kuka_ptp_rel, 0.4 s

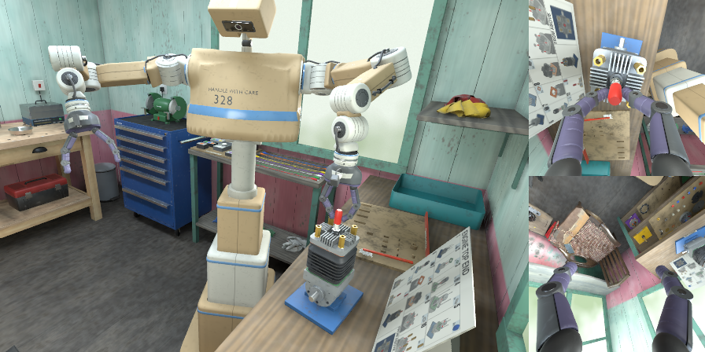R joints 62 71 -46 108 -83 3 15, 404 -372 1212, 30 33 -89, -35 91 22, 120, tips 0 -68 146, 0 68 147. L joints 106 37 -124 92 -66 10 -147, 425 330 1135, 2 2 -100, -36 -93 -2, 15, tips 0 14 146, 0 -18 147. Torso joints 746. Base. Camera 1174 189 1519, -93 -8 -36, -11 99 6

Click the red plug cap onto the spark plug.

R: PTP_REL {A1 0.08, A2 -0.13, A3 -0.05, A4 -0.19, A5 -0.07, A6 -0.05, A7 -0.07}
L: PTP_REL {A1 -0.04, A2 -0.10, A3 -0.03, A4 -0.22, A5 0.02, A6 0.09, A7 -0.11}
L: GRIP(25.7)
L: SET_thumb({thumb_x 0.0, thumb_y 6.6, thumb_z 0.4})
L: SET_index({index_x 0.0, index_y -8.0, index_z 0.7})
